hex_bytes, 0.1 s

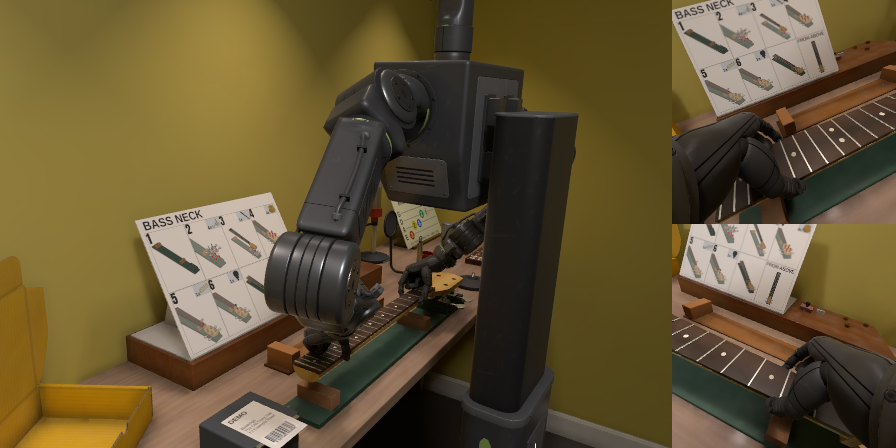R 202 488 1235, -24 90 -37, -84 0 55, 24, tips 13 15 105, 13 64 105, 6 38 52, -8 35 47, -18 35 43. L 6 487 941, 24 90 37, 84 0 -55, 33, tips 12 -8 104, 12 -71 105, 5 -38 53, -8 -34 48, -18 -34 44. Base. Camera 525, 1 24 97, 100 -3 0

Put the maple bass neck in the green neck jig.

7EE80081E800800800E478008008008008008008008008008008008008008008007F77FD81A800800800C6F800800800800800800800800800800800800800800800800800800
